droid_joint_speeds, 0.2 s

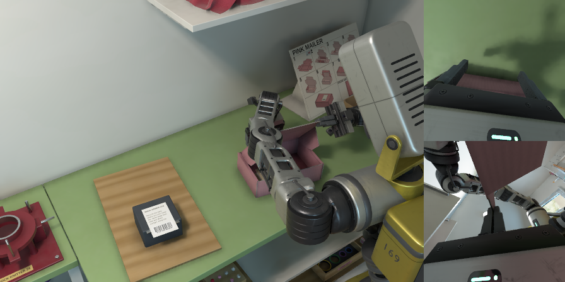R joints 56 44 -70 74 -3 76 35, 464 -104 232, -17 95 27, -79 4 -62, 2. L joints 83 -7 -99 28 -90 65 34, 635 0 74, 25 -10 -96, -5 -100 9, 110. Torso joints 407. Base. Camera -439 636 1060, 72 -29 -63, -39 -92 -2

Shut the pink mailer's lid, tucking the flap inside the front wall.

[-0.01, -0.02, 0.06, -0.03, -0.19, 0.10, -0.37, 1.00, -0.02, 0.07, 0.04, 0.15, 0.11, 0.25, 0.01, 0.00, 0.000, 0.000, 0.000, 0.00]
